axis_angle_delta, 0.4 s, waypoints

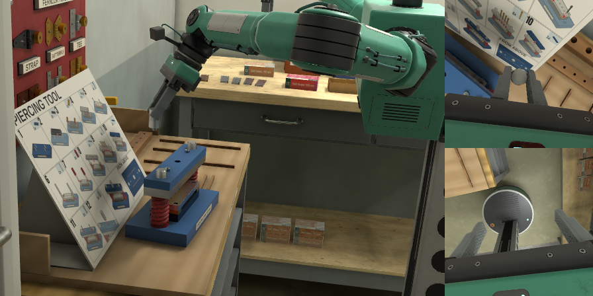R 409 -202 341, 0 1 -100, 0 -100 -1, 110. L 581 367 206, 46 21 -86, 43 -90 1, 24. Base. Camera 253 1670 566, 13 -94 -31, -99 -16 6

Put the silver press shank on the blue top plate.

right position: 0.0 0.1 0.0
left position: -5.8 8.6 0.5; rotation: 0.02 0.03 1.00 16.8; gripper: 0.0
base: 0.0 0.0 0.0
